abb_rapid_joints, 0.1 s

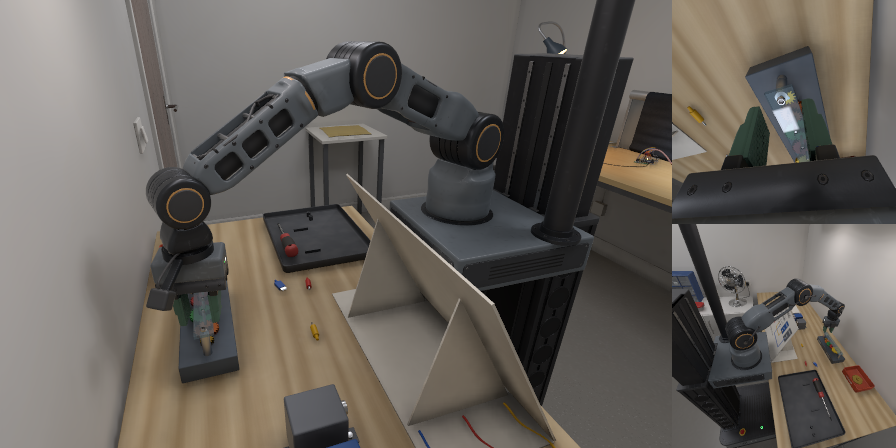R joints -17 57 63 0 60 116, 622 177 115, -1 0 -100, 99 -14 -1, 36. Torso joints 587. Base. Camera 566 717 498, -26 -86 -43, -96 29 -1
MoveAbsJ [-17.5,56.9,63.5,0.0,60.0,115.6], vmax, fine, tool0;
g_MoveTo 36.2;
Set_torso [587.3];
Set_base [0.0,0.0,0.0];

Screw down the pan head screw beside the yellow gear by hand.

MoveAbsJ [-15.8,55.4,65.6,0.0,59.2,90.5], vmax, fine, tool0;
